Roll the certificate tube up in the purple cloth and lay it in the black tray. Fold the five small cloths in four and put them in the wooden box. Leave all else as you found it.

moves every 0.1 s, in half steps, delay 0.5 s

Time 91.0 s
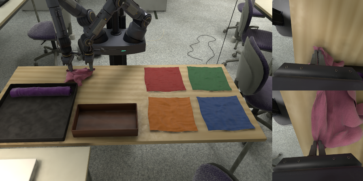C542 R384731555500600500495500400006e372598579 L423722548500600500505500400002e472607574

hold
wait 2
R501498503
hold
hold
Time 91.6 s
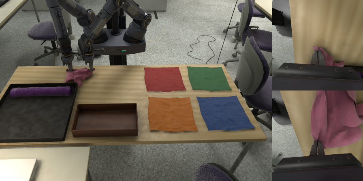C542 R384731555500600500495500400002e372598579 L423722548500600500505500400002e472607574

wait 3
R498480499500496500500 L501482504
R495460494500494500500 L502464507
R493440489500494500500 L501448509
R494430486500492500500 L503440509
R492424485500490500500 L503434509
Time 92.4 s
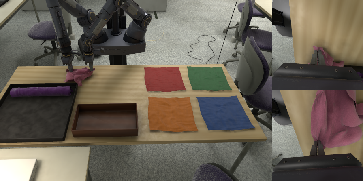C542 R384730555500600500495500400002e372598579 L423722548500600500505500400002e472607574

R493424487500490500500 L504432508e521468526
R495424488500494500500 L505434504
R497422489500496500500 L506432502
R499422489 L504432499
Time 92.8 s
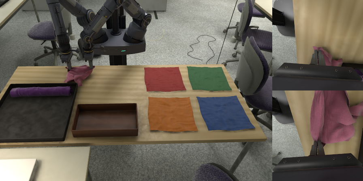C542 R383723554500600500498500400002e370594586 L423716549500600500505500400002e474604576

R499422491 L505432497
R499422491 L507434498
R498422493 L507434498
R498424493 L507434498
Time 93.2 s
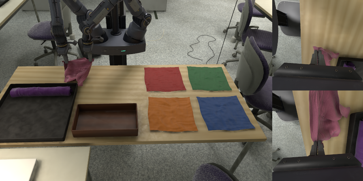C542 R381707551500600500504500400002e372588599 L423702550500600500505500400002e479597581

R498424493 L507434498
R499422491 L507434498
R499426491 L509436499
R496440492 L509448499
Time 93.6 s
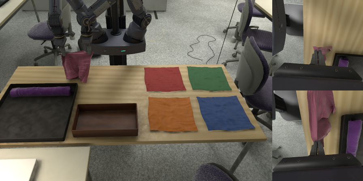C542 R381691549501600500505500400002e376583610 L424688549499600500505500400002e484592584

R495458496 L507464498
R496476499 L507482498
hold
hold
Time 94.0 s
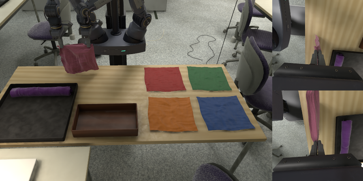C542 R381675547501600500505500400002e379581617 L424674549499600500505500400002e488589588

hold
L506502502
hold
hold
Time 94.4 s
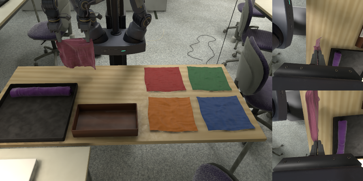C542 R381666546501600500506500400002e380581620 L425666548499600500505500400002e489588589

hold
hold
hold
hold
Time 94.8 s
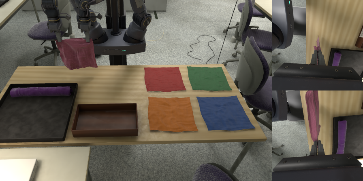C542 R381665546501600500506500400002e380581620 L425665548499600500505500400002e490588589

hold
hold
hold
hold
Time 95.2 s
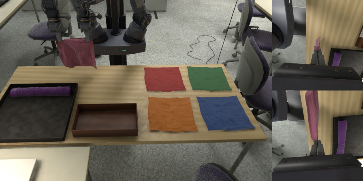C542 R381665546501600500506500400002e380581620 L425665548499600500505500400002e489588589

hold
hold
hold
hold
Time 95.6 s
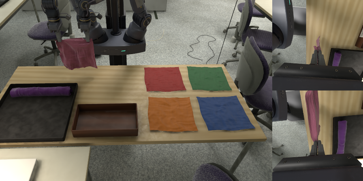C542 R381665546501600500506500400002e380581620 L425665548499600500505500400002e489588589

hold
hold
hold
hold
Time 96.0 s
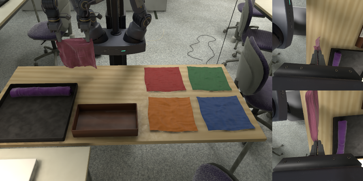C542 R381665546501600500506500400002e380581620 L425665548499600500505500400002e489588589

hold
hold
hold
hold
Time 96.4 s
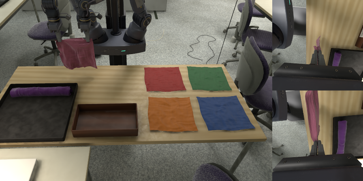C542 R381665546501600500506500400002e380581620 L425665548499600500505500400002e489588589

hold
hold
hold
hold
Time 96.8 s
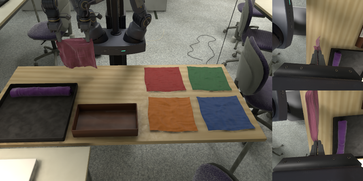C542 R381665546501600500506500400002e380581620 L425665548499600500505500400002e489588589

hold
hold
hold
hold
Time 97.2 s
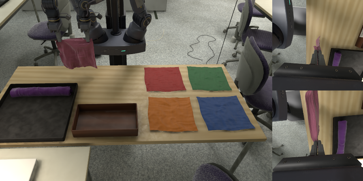C542 R381665546501600500506500400002e380581620 L425665548499600500505500400002e489588589

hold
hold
R501500496 L502502494
R505500491 L497502491
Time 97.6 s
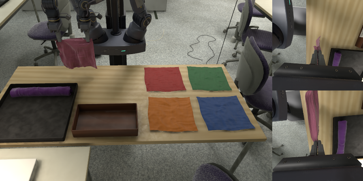C542 R381665546501600500506500400002e380581620 L425665548499600500505500400002e489588589

R506502489 L497502489
R503502490 L499502489
R504500495 L500500494
hold
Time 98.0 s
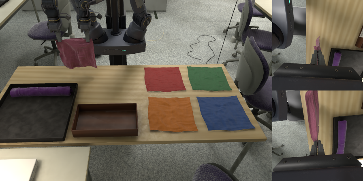C542 R381665546501600500506500400002e380581620 L425665548499600500505500400002e489588589

R502498501
hold
hold
hold
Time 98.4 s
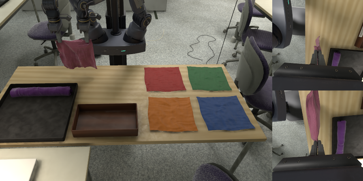C542 R382666544501600500505500400002e379581618 L424666546500600500505500400002e488589588

hold
hold
hold
hold
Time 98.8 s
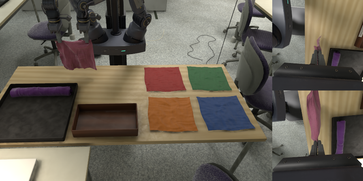C542 R382666543501600500505500400002e379581617 L424666545500600500505500400002e488589587

hold
hold
hold
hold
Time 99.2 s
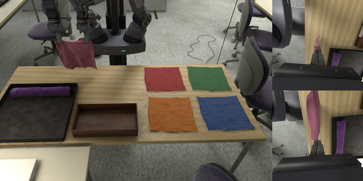C542 R382666543501600500505500400002e379581617 L424666545500600500505500400002e488589587

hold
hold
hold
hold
